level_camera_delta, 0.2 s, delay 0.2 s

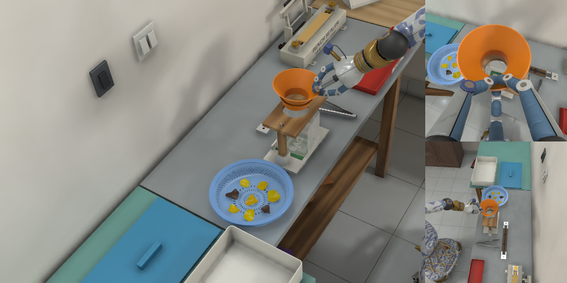R 163 1078 1209, -72 67 20, 55 37 75, 0, tips 0 -5 146, 7 4 146, -10 6 146. Base. Camera 1330, -9 72 69, 99 12 0

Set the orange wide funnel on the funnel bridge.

R495500505498501484499t500511494i485491490m516490490 B500500500
